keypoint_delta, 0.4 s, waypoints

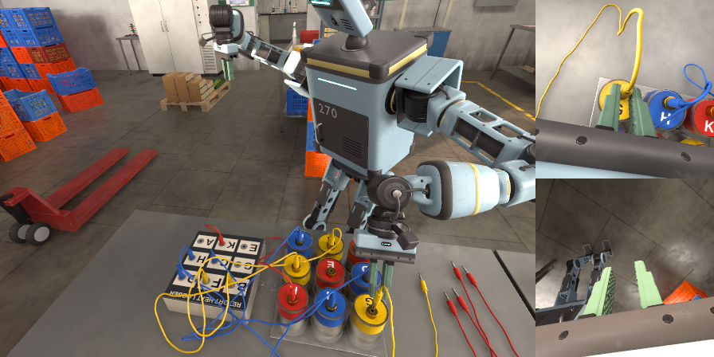R -168 272 1102, 0 100 0, -57 0 82, 26. L 207 516 306, -11 84 -53, -98 -1 19, 12. Base. Camera 710, -3 58 81, 100 4 0

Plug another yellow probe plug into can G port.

R500500500 L501510502511501497487500502 B500500500
